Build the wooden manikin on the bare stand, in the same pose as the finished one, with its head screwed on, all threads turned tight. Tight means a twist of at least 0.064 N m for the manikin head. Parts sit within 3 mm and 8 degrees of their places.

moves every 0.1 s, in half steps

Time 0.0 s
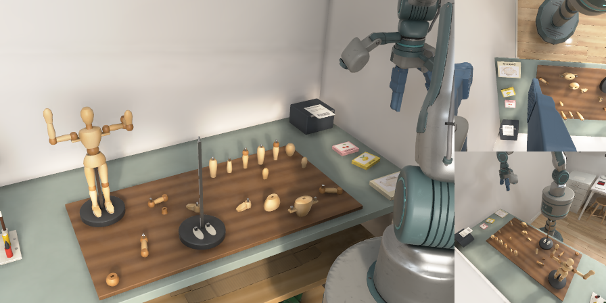C531 R604635526500600499403500476090e590525444

R499498498
E504510
E516534
E531567
E547601
E558624
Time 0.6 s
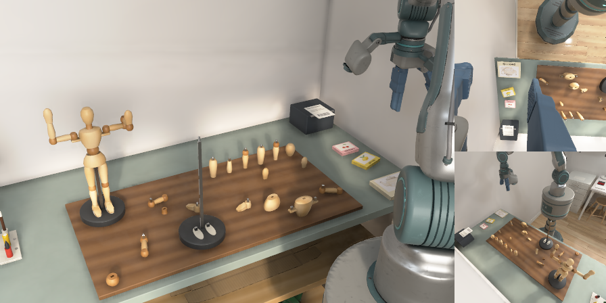C531 R604635526500600499403500476090e590525445

E561632
E557622
E544595
E527559
hold
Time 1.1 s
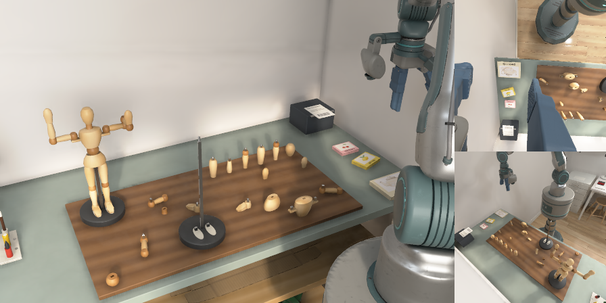C531 R604635526500600499403500476090e590525445

hold
hold
hold
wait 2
R484502496498502500464
R468510494496506499500
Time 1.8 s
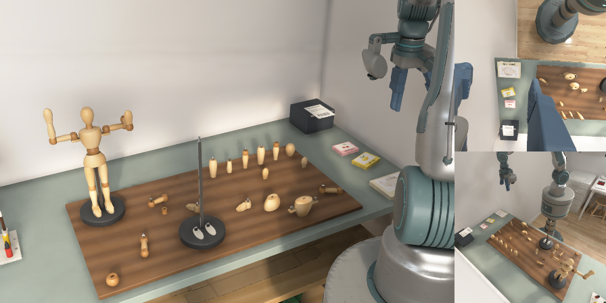C531 R604635526500600499403500476090e590526445

R438522493492510498500
R413534493488514497500
R389542492484518497500
R380548491482520499500
R376548491482522499500
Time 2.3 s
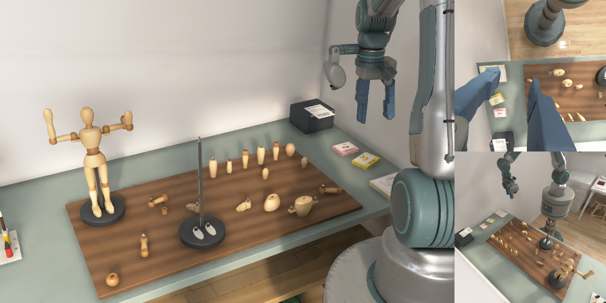C531 R582645525502599488401501489054e582530453

R376548489484522500500
R376548490484522501500
R376548489482520504500
R376548492482522504500
R375548492482522505500
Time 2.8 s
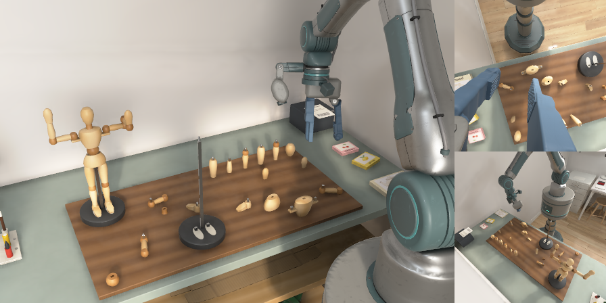C531 R550657523499596472400501508054e568540466

R377548491482522506500
R376548492483522506500
R375548492483522507500
R376548493483522506500
R377548493483522508500
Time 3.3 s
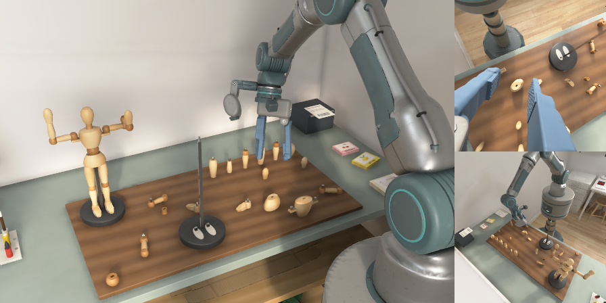C531 R519670521490590459404502527054e553555477

R375548492484522509500
R375548493484522509500
R376548495485522510500
R381546495485522511500
R387542495485520511500
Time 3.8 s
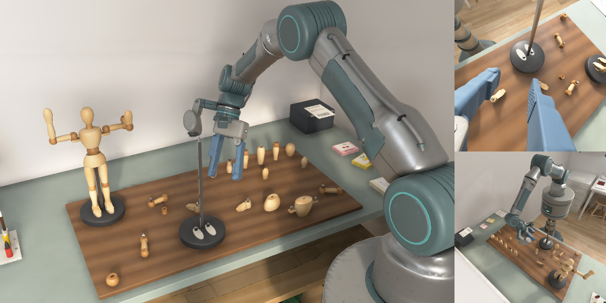C531 R487683520477583449410502544054e539575484

R402538496489518510500
R418534497491516509500
R443536498493512509500
R468538501497508507500
R488532503
